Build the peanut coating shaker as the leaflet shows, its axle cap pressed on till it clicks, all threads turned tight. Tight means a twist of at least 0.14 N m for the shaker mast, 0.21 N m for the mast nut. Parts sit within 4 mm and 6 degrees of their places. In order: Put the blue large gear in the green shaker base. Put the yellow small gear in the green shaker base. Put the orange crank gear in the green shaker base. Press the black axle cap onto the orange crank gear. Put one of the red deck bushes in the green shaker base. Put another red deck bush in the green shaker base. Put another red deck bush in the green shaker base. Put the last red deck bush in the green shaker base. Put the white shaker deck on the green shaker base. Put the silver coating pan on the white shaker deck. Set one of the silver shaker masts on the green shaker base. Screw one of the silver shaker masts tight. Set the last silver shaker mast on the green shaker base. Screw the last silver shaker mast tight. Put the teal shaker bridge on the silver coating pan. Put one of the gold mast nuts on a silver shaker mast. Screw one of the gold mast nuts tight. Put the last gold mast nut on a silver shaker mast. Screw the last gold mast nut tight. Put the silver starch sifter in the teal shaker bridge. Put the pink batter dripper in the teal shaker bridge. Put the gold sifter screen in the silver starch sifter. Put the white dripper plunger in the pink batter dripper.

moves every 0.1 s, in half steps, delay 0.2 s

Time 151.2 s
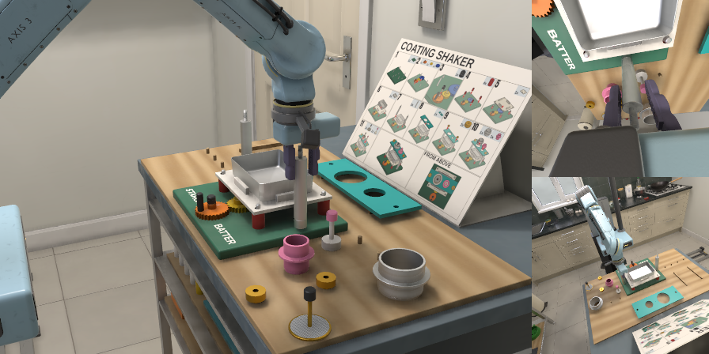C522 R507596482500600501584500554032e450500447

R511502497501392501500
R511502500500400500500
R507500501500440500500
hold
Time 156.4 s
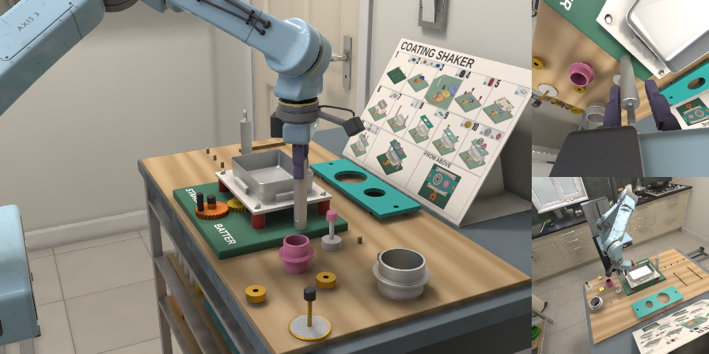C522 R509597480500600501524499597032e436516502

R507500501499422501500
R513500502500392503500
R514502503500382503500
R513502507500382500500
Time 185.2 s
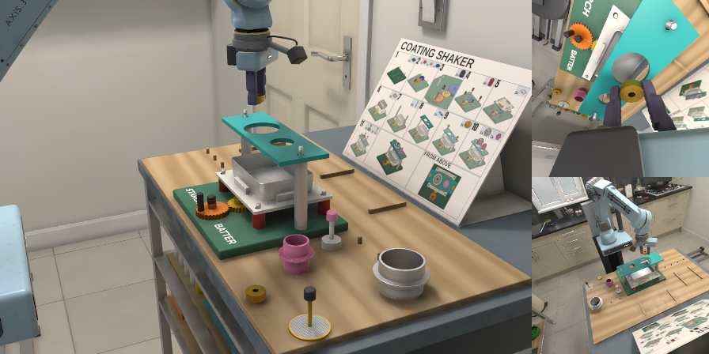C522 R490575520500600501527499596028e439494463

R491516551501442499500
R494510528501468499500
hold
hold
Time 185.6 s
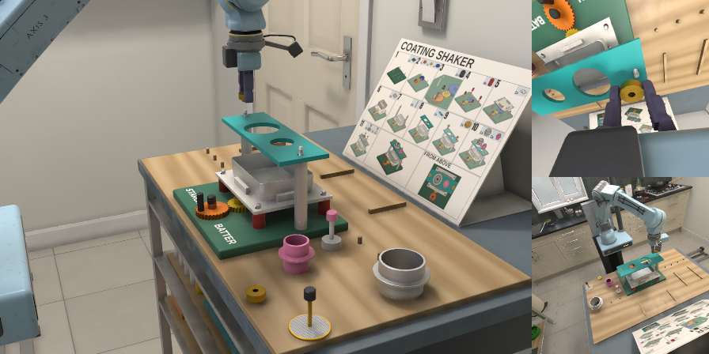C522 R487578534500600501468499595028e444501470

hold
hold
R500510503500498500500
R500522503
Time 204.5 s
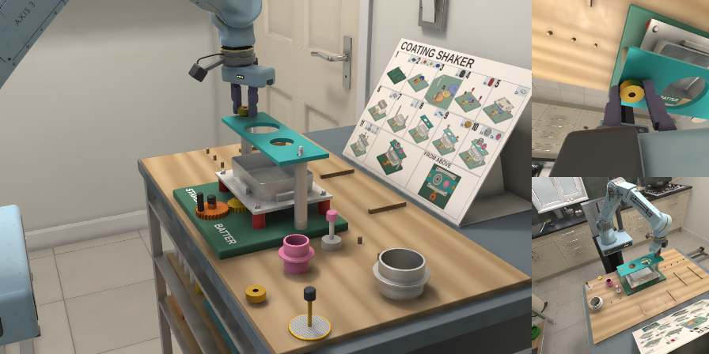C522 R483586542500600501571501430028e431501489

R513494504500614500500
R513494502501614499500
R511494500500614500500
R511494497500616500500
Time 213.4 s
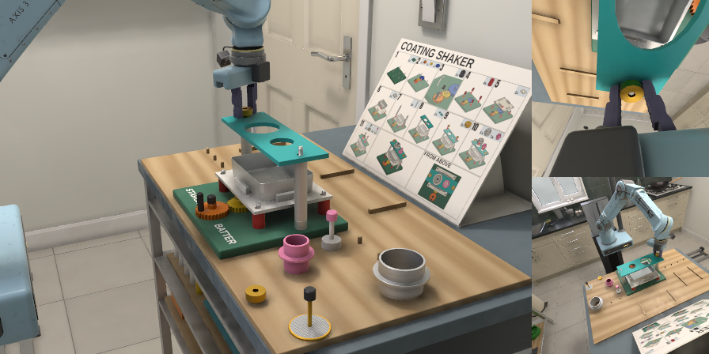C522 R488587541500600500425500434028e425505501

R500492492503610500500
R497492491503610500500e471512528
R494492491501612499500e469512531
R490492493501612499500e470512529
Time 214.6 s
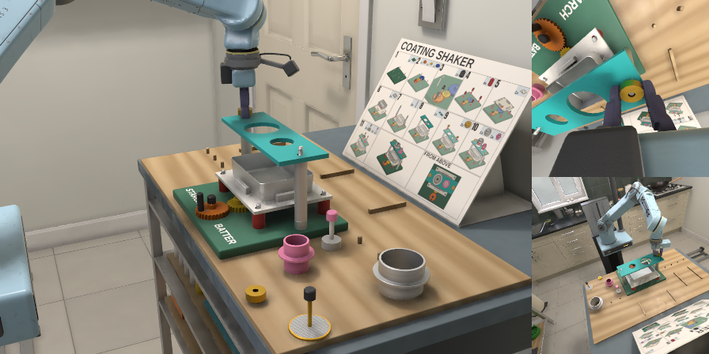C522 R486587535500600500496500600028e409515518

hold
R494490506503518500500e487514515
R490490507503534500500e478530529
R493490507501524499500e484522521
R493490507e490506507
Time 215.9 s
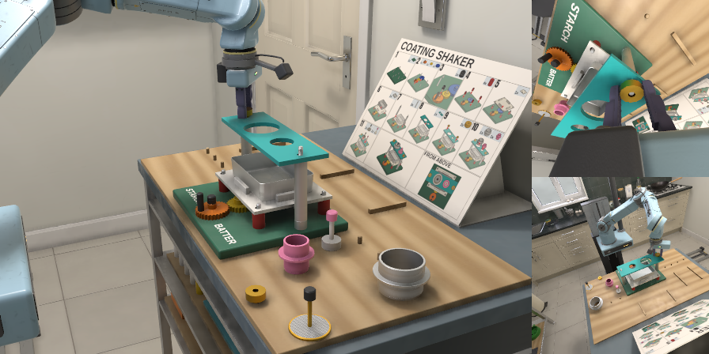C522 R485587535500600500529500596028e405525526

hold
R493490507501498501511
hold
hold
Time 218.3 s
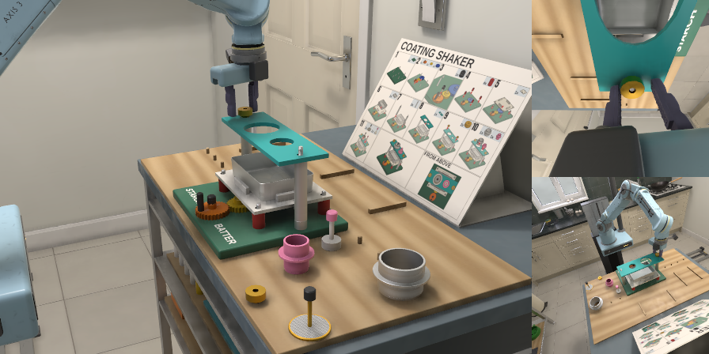C522 R489586542500600501419501442039e421508507

hold
hold
hold
hold
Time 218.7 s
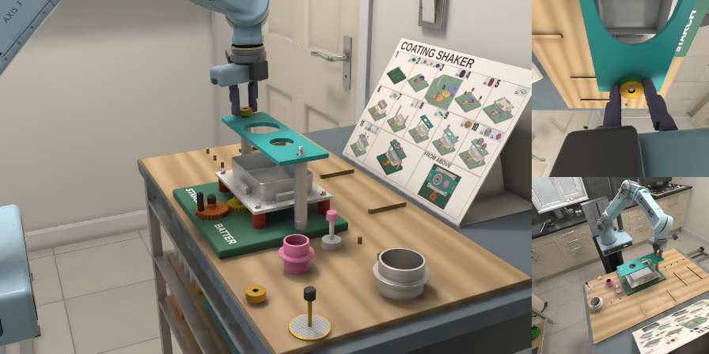C522 R488586542500600501419500442029e420508507

R500500500500508500500
R501500496500548500500e488510517
R504500490500592500500
R502500487500610500500
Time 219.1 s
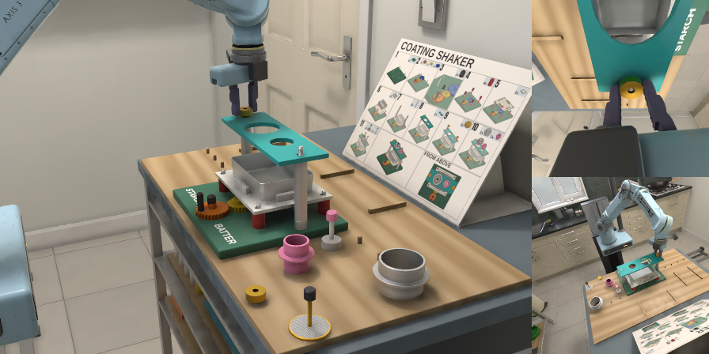C522 R489586541500600501415500448028e420508507

R497498486501616499500
R493498487501616499500
R489498489501614499500
R486498491501614501500
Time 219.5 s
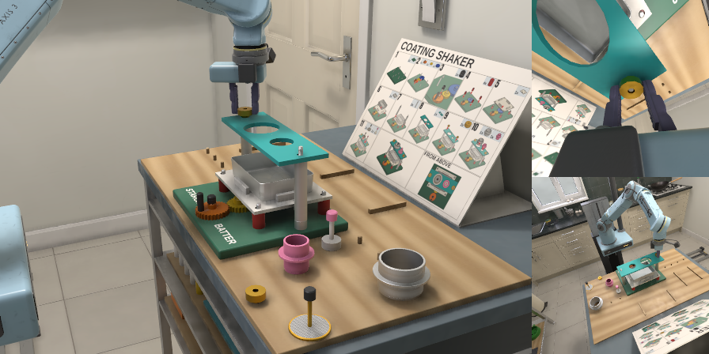C522 R489586539500600501404500527028e416511513

R483498494501612501500
R480498497501612501500
R479498501501606499500e466536536
R484498504501568499500e476526527
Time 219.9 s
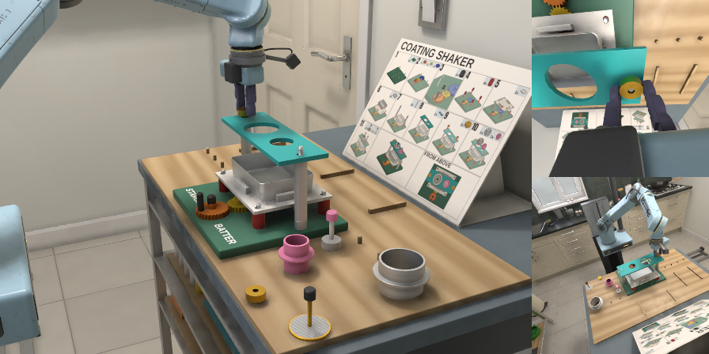C522 R488586536500600501457500590028e411516519

R490498507501528501500e489512511
hold
hold
R496498507503502500513
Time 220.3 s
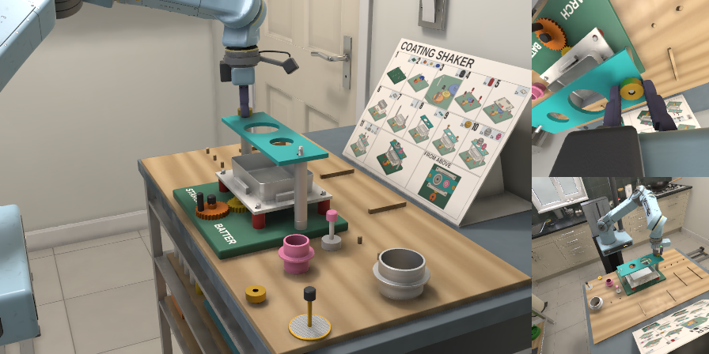C522 R486586535500600500495500600029e406521524

hold
hold
hold
hold
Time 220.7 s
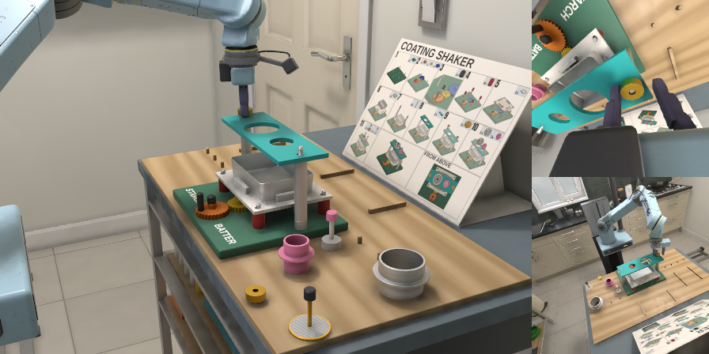C522 R486586535500600500497500600042e406521524

R497494506
R497488503
R499474501501496501500
R499462496500492500500
R505454473500476500500
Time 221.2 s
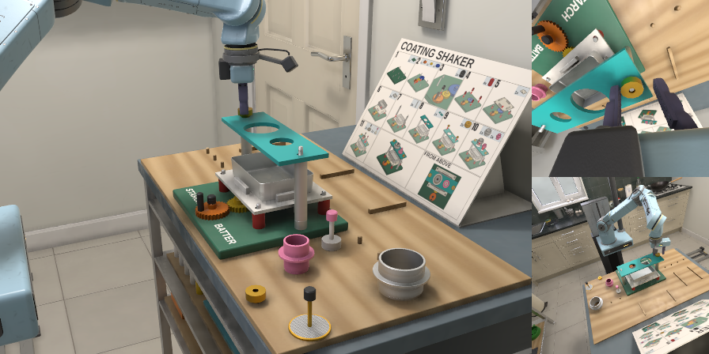C522 R486585535500600501497499600042e406521524

R512458446500456500500
R519468422500438500500
R521478410499424501500
R521486401499414501500
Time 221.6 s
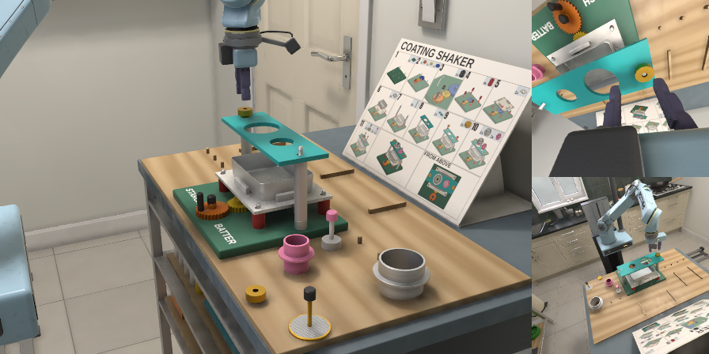C522 R487576527500600501473499596042e407513518

R521496398499410501500
R518506398499408501500
R515514398500406500500
R513522398500404500500
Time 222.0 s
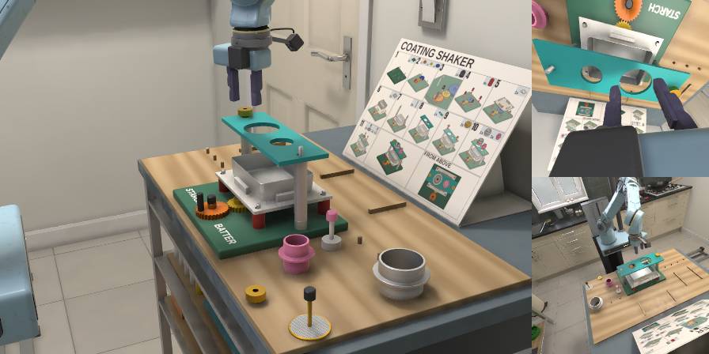C522 R491574506500600501420500560042e413500503

R510528401499406501500
R508536405499408501500
R505544405499410501500
R501548409500416500500
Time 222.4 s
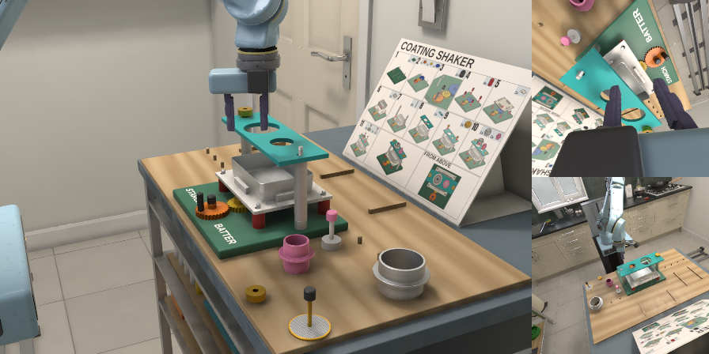C522 R494579485500600501400500493042e420492487

R500556414500418500500
R498560418499424501500
R495566421499426501500
R494570425500432500500
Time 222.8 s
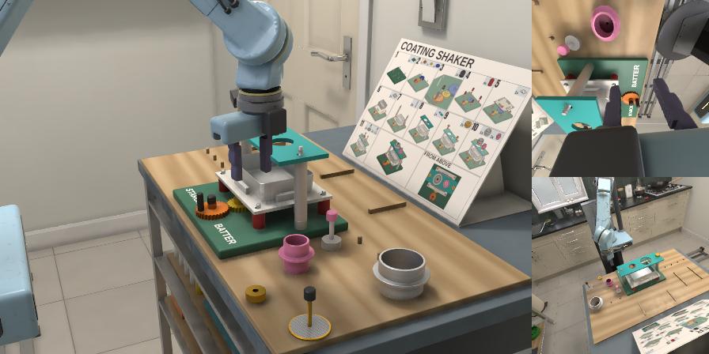C522 R494590465500600501424501436042e429490473

R494572428500438500500
R495572435500444500500
R495570443500450500500
R495560455500460500500
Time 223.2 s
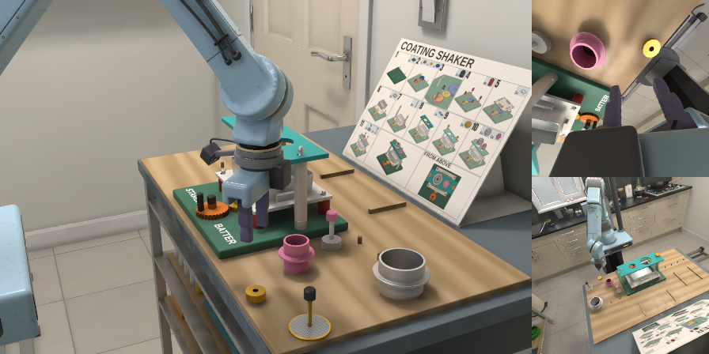C522 R493605450500600501464501407042e439493460

R496544467500472500500
R496524482499486499500
hold
R500500500500500500500
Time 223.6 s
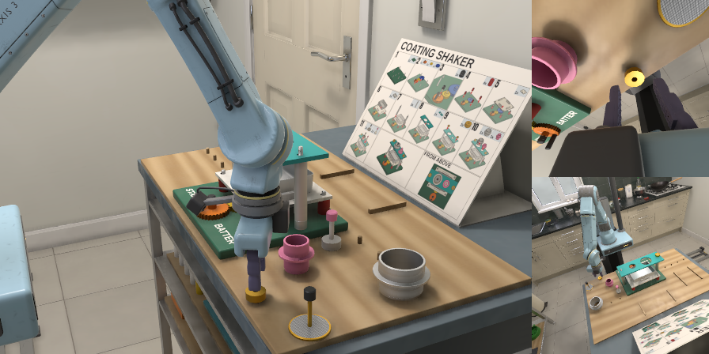C522 R492617441500600501490501401042e448499450

hold
hold
R497510500
R494520500500502500500
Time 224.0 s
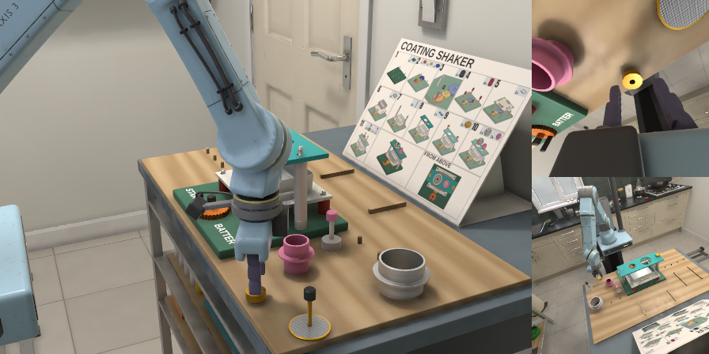C522 R492617441500600501490501400042e448499450

R497526500
R500524500
R500522500
R500518497
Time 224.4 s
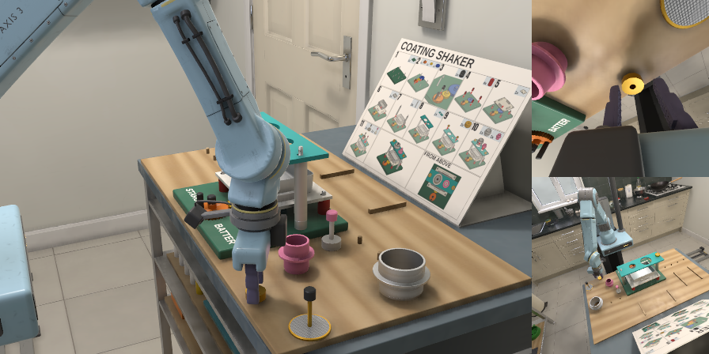C522 R492622440500600501489501401042e450501449

hold
R500502497
hold
R500500500
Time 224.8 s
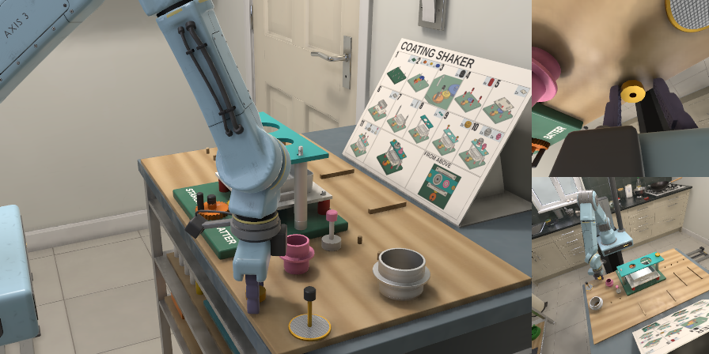C522 R492624440500600501489501401042e452503449

R500500500500500500460
R500500500500500500460
R500500500500500500460
hold
hold
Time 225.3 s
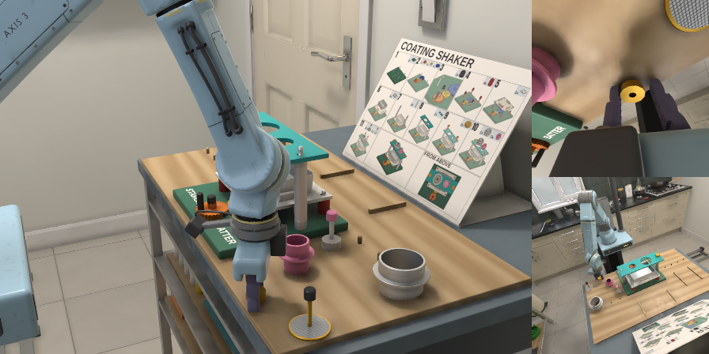C522 R492625440500600501489501401032e452503449

hold
R500496500
R500480503500498500500
R500460506500490500500
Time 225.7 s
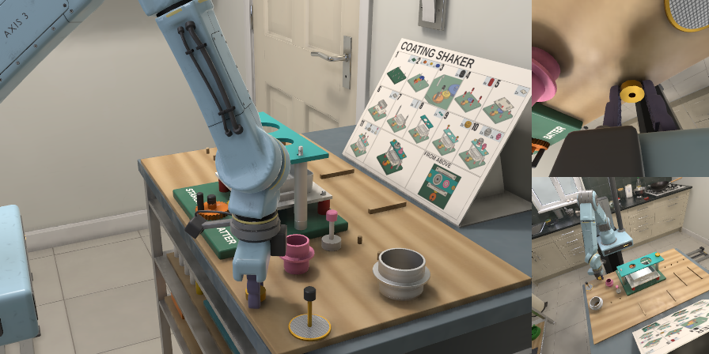C522 R492625440500600501489501401029e452503449

R503444517500468500500
R505436528500442500500
R507430541500420500500
R508426545500406500500e459464498
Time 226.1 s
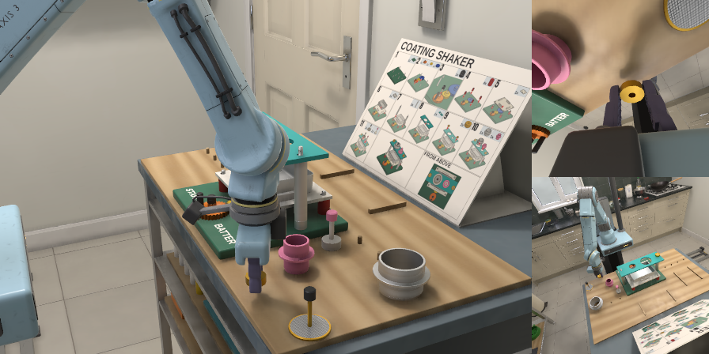C522 R492617442500600501500501400028e448499449

R508428545500400500500
R511434545500398500500
R514440543500396500500
R515444541500396500500
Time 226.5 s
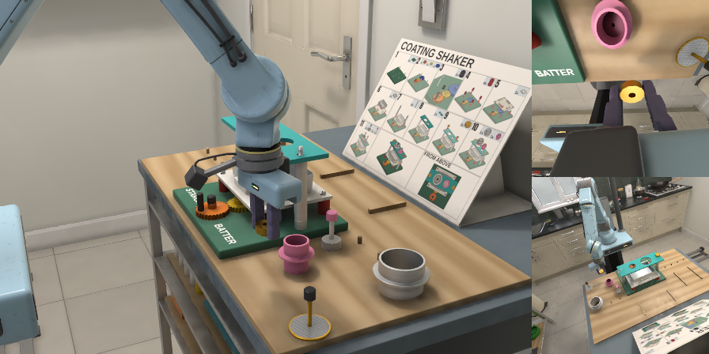C522 R493602451500600501562501422028e439491448

R518448541500396500500
R519454540501398499500
R522460540500398500500
R525464540500398500500
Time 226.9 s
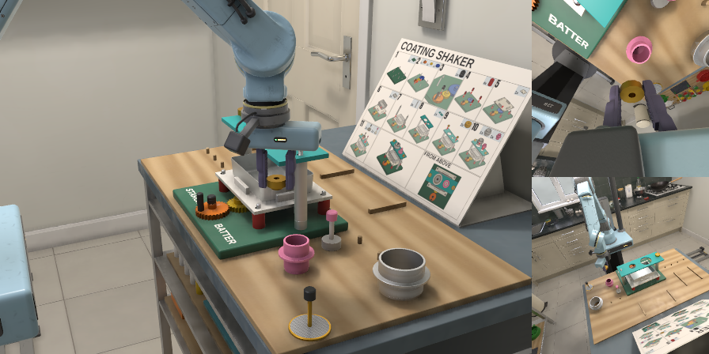C522 R497589460500600500599500489028e435488445

R528470543501398501500
R528476543501398501500
R529484544500398500500
R531492543500404500500
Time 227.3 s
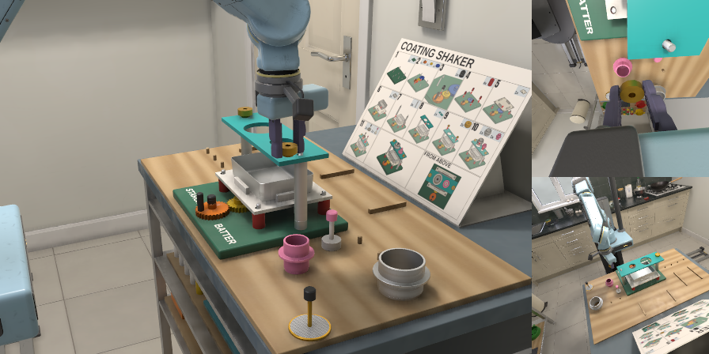C522 R502581469500600500579500561028e437489442

R525500537500418500500
R519506529501438499500
R511504517501466499500
hold
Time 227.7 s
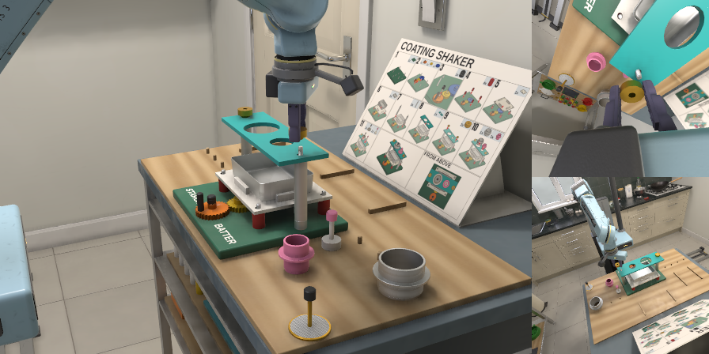C522 R508579478500600500520500598028e444494442

hold
hold
R499508501500500500500
R499518501500498500500
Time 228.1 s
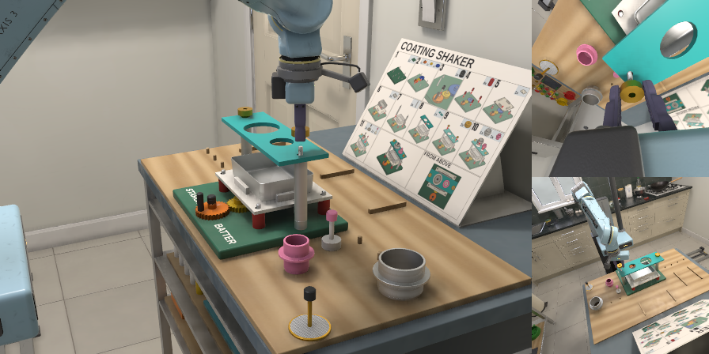C522 R509579480501600501505499600028e445496442

R499520501
R499518501
R499518501
R501520501
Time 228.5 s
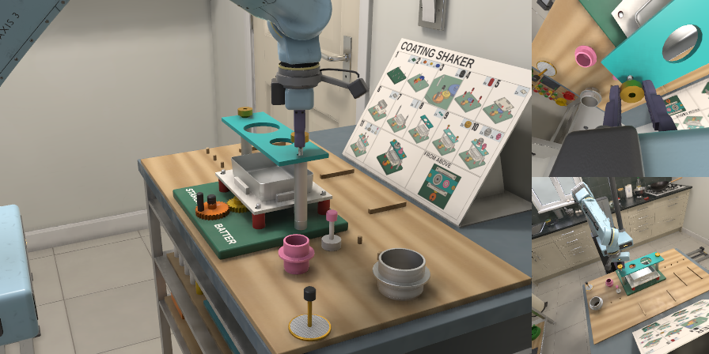C522 R509582480501600501504499600028e446496442

hold
R501520501
hold
hold
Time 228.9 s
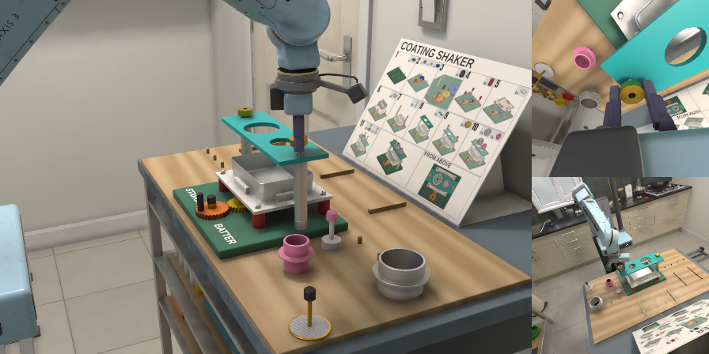C522 R509584480501600501504499600028e447497442

R503492500
R503470500
R500468500
R497482500
hold
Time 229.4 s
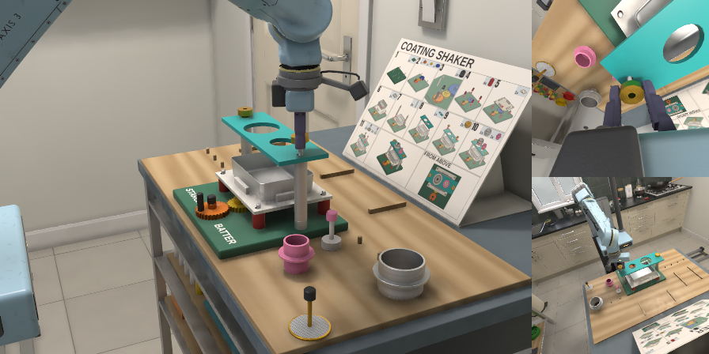C522 R509581480501600501504499600028e446496442

hold
R500510500500500508500
R503522500500500517500
R504526501500500514500
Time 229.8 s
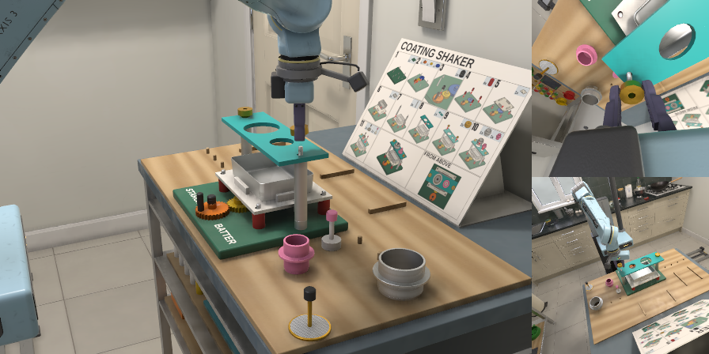C522 R509579480501600501504499600028e445496442

R501518501
R497510500
R500508500
R500508500
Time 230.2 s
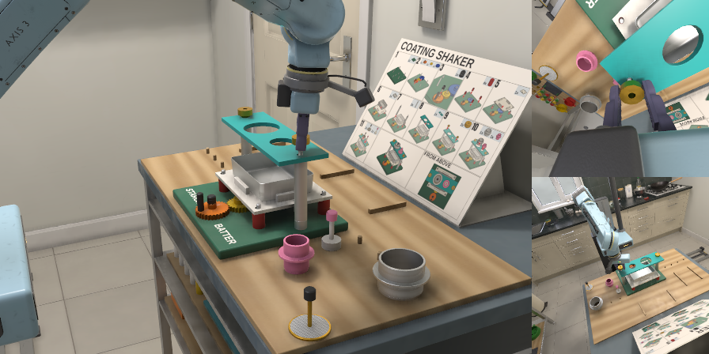C522 R510583481492600501504500600028e450500442

hold
hold
hold
R500504500
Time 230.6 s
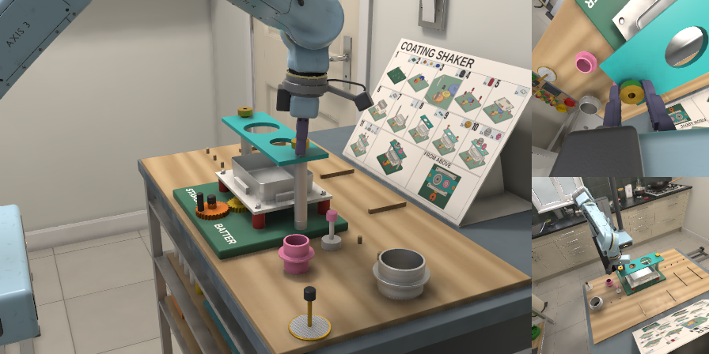C522 R509585480492600501504500600028e450500442

R500510503
hold
R500504503
hold
hold
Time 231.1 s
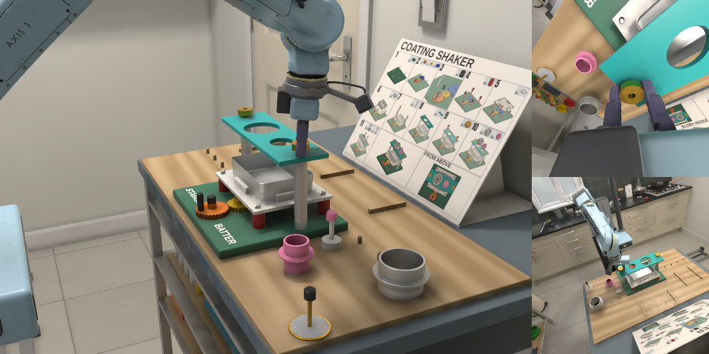C522 R510586480492600501504500600028e451501442

R500504503500500500514
hold
hold
hold
R499500501
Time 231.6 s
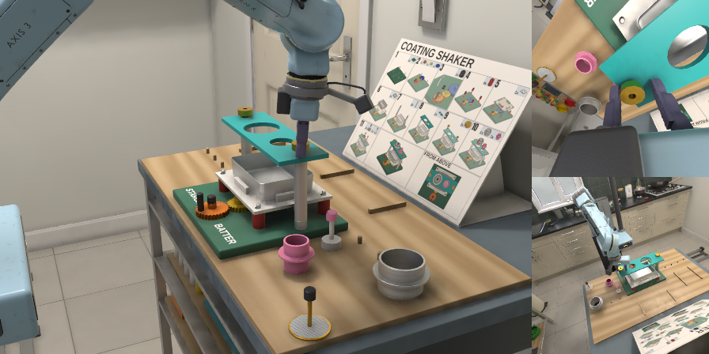C522 R510586480492600501505500600042e451501442

R499496499
R499484499
R500468500
R501464499501498496500
R503468497499496487500
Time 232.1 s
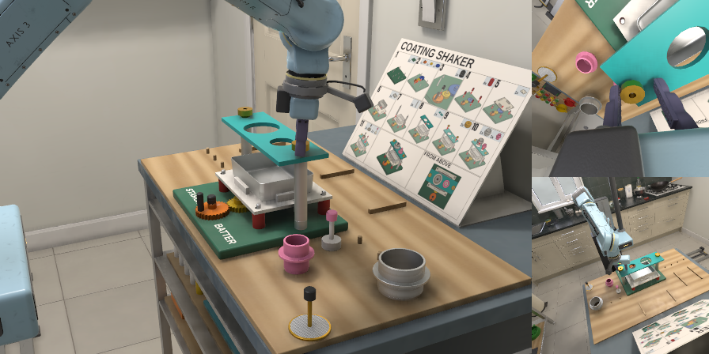C522 R509585480492600501504500600042e450500442

R500478497500496486500
R500488500500498492500
hold
hold
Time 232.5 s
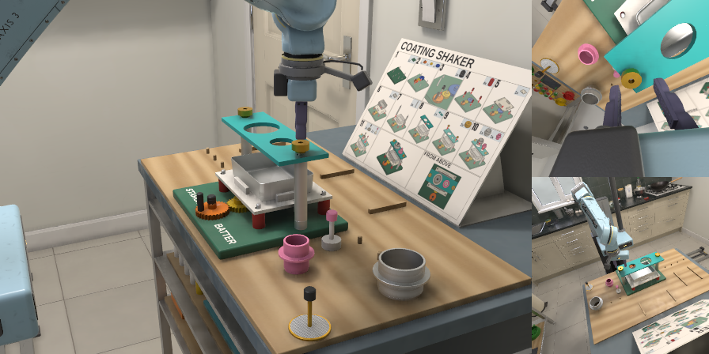C522 R509578480499600501502499600042e446496442

hold
R500524500
R501544499
R501540501
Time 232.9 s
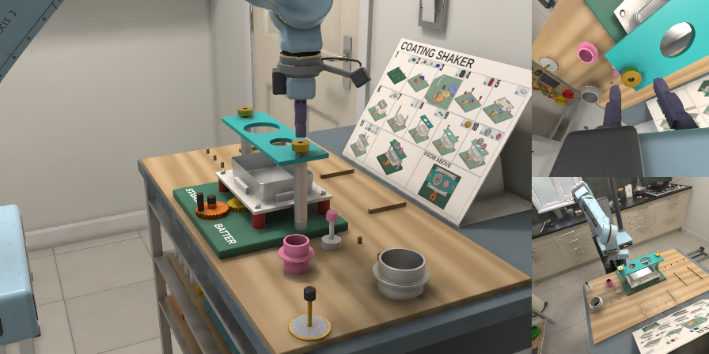C522 R510578480501600501502499600042e445495441

R499522504
R499508504
hold
R500500500
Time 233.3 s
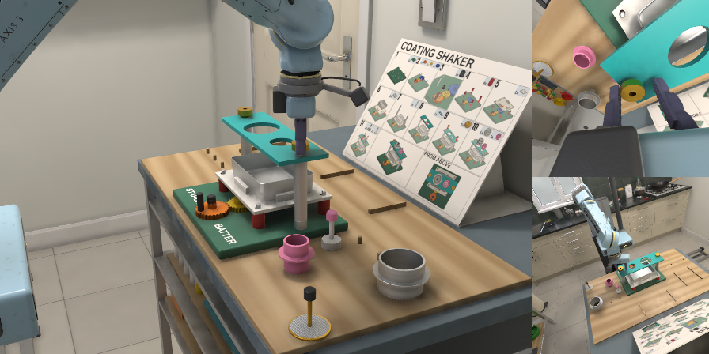C522 R510585480500600501502499600042e448498442

hold
R500500500500500500460
R500500500500500500460
R500500500500500500460
R500500500500500500466
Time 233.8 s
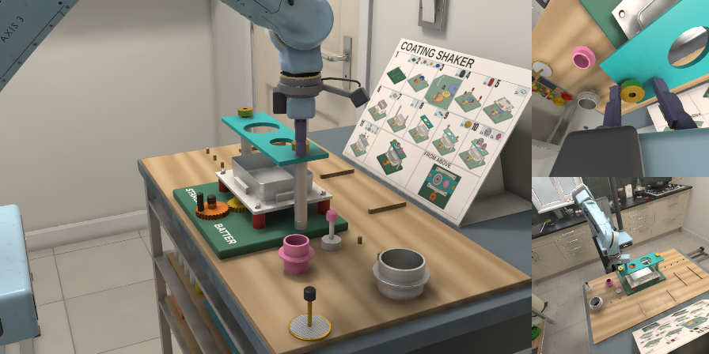C522 R510585480500600501502499600039e448498442

hold
hold
R500500500500508500500
R496502501500544500500
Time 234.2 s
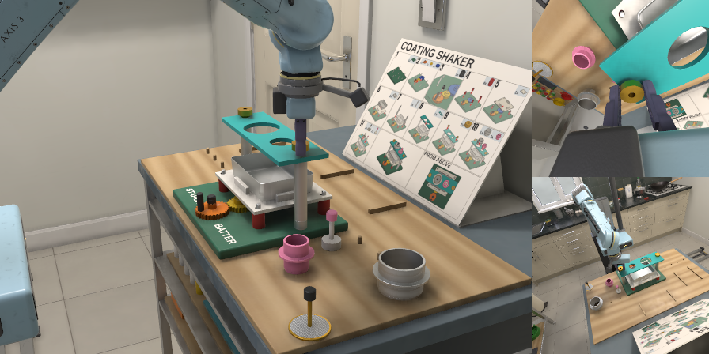C522 R510585480500600501502499600028e448498442

R490504504500582500500
R489504508500602500500
R489504508500606500500
R491504511500608500500
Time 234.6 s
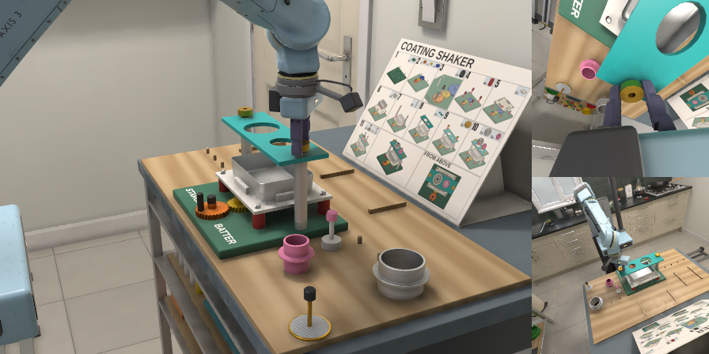C522 R508585481500600501543499590028e447497444

R493504513500612500500
R494504514500610500500
R497502517500610500500
R500502517500610500500
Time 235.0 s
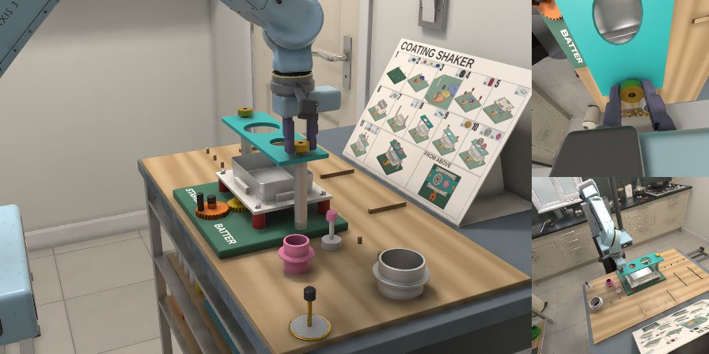C522 R506585483500600501595500530028e443495451

R503502517500612500500
R505502514500614500500
R508502514500614500500
R510502513500614500500e494510548
